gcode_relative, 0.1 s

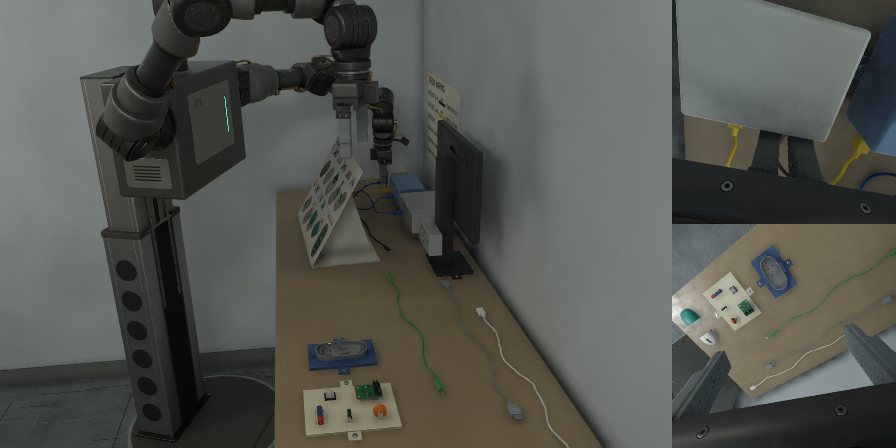R 563 -284 456, 0 0 -100, 0 100 0, 110. L 393 731 56, -2 -1 -100, 36 -93 0, 9. Base. Camera 863 -1417 755, -27 89 -37, 96 27 -4

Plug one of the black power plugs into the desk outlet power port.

T2 G91 G1 X-6.6 Y-2.1 Z-1.0 A-0.4 B0.9 C0.0 S0.0
